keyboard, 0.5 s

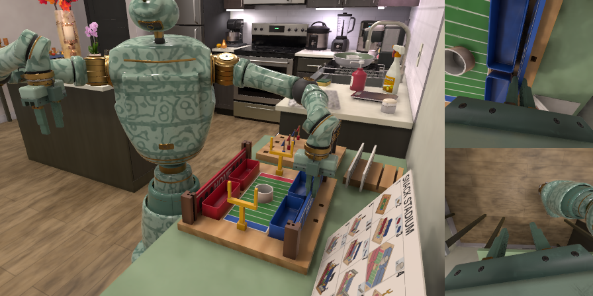R -477 294 802, 0 100 0, 20 0 98, 46. L 255 480 748, 0 100 -1, 89 0 -45, 6. Base. Camera 566, 0 41 91, 100 0 0

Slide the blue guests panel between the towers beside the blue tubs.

L> f4 z15
